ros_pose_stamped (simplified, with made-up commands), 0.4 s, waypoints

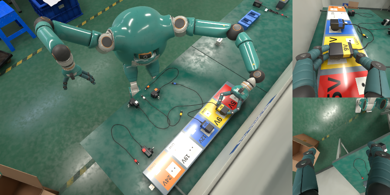R 337 -419 1002, 0 0 -100, 0 100 0, 126, tips 0 -75 146, 12 74 147, -12 74 147. L 639 301 881, 31 -82 -48, -93 -37 2, 54, tips 0 35 145, 12 -36 146, -12 -35 146. Base. Camera 995 -216 1841, -49 12 -86, 28 96 -3
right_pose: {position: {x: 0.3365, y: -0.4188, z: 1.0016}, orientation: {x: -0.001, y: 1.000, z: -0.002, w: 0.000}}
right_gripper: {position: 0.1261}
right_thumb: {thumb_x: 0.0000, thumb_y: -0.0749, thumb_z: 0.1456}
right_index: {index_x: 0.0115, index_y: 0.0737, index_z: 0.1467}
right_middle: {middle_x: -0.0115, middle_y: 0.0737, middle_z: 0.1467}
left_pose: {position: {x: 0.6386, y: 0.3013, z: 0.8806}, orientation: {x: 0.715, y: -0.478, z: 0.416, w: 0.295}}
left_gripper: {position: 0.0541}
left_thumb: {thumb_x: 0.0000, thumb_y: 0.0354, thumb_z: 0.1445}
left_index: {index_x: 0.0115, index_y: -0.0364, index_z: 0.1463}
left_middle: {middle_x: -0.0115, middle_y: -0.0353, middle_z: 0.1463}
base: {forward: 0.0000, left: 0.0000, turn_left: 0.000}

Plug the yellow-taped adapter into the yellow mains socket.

right_pose: {position: {x: 0.3363, y: -0.4189, z: 1.0014}, orientation: {x: 0.000, y: 1.000, z: 0.000, w: 0.000}}
right_index: {index_x: 0.0115, index_y: 0.0736, index_z: 0.1468}
right_middle: {middle_x: -0.0115, middle_y: 0.0736, middle_z: 0.1468}
left_pose: {position: {x: 0.6389, y: 0.3026, z: 0.8796}, orientation: {x: 0.714, y: -0.478, z: 0.417, w: 0.295}}
left_gripper: {position: 0.0641}
left_thumb: {thumb_x: 0.0000, thumb_y: 0.0413, thumb_z: 0.1448}
left_index: {index_x: 0.0115, index_y: -0.0421, index_z: 0.1465}
left_middle: {middle_x: -0.0115, middle_y: -0.0409, middle_z: 0.1465}
